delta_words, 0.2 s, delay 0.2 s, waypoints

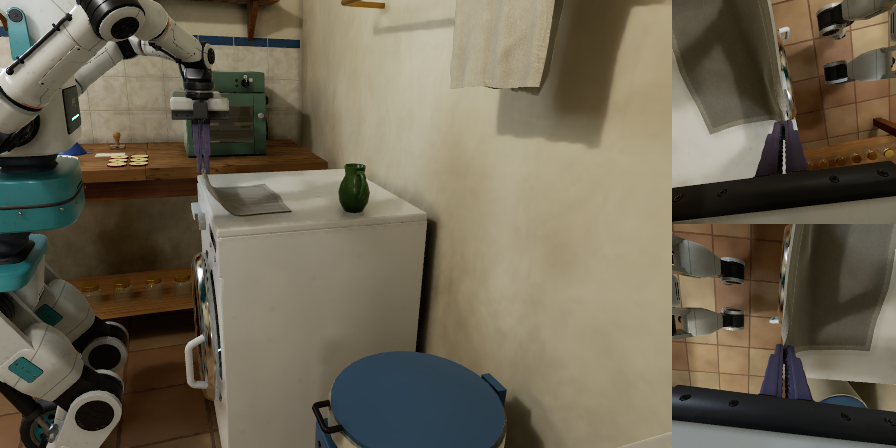R -315 249 1174, 0 100 0, 96 0 27, 5. L -389 249 1424, 0 100 0, -96 0 -27, 5. Camera 1220, 1 31 95, 100 -3 0

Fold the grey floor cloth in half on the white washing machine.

R right 109 down 18 away 40 ccw 5 close 5 L right 93 down 18 away 36 ccw 5 close 5
